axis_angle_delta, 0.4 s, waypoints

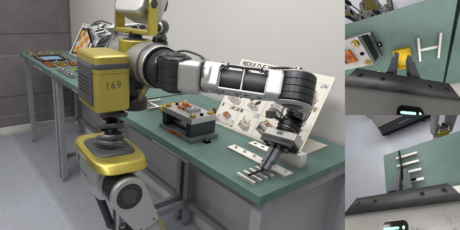R 307 -341 34, -70 -13 -70, -7 99 -11, 6. L 298 301 177, 0 -1 -100, 38 93 0, 21. Base. Camera -422 -959 488, 51 80 -32, 85 -52 4

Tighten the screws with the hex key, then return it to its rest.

right position: 0.1 -0.1 -1.2; rotation: -0.98 0.19 0.04 0.6; gripper: 0.0
base: 0.0 0.0 0.0
